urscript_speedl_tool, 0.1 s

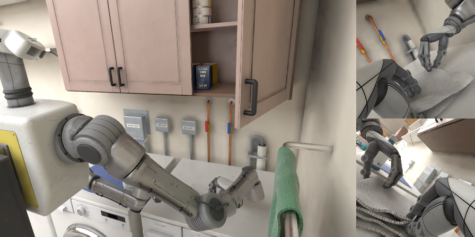R 130 718 924, -40 83 39, -59 -56 58, 3, tips 16 38 136, 26 57 136, 7 57 137, -11 52 132. L -13 723 897, 44 89 11, -69 42 -59, 40, tips 14 -23 135, 25 -79 136, 7 -79 135, -11 -80 131. Camera 754, -2 32 95, 100 5 0

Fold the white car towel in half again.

speedl(in_tool([-0.014, 0.000, -0.011, 0.00, 0.00, 0.00]), a=5) # right
rq_move(255) # right
set_thumb([-0.007, 0.010, -0.006]) # right
set_index([0.000, 0.000, 0.000]) # right
set_middle([0.000, 0.000, 0.000]) # right
set_ring([0.000, 0.000, 0.000]) # right
speedl(in_tool([0.000, 0.000, 0.000, 0.00, 0.00, 0.00]), a=5) # left
rq_move(152) # left
set_thumb([0.000, 0.000, 0.000]) # left
set_index([0.000, 0.000, 0.000]) # left
set_middle([0.000, 0.000, 0.000]) # left
set_ring([0.000, 0.000, 0.000]) # left
